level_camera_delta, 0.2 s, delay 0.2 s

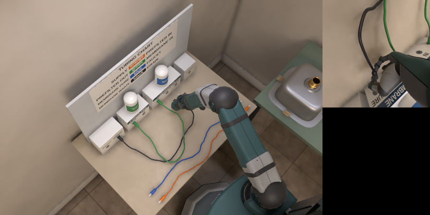R 112 1462 729, 17 55 82, -65 69 -33, 4, tips 19 32 107, 23 55 109, 6 46 62. Camera 2287, 1 91 42, 100 -1 0

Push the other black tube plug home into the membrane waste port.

R472506491498477488496t500504497i498490494m500500500
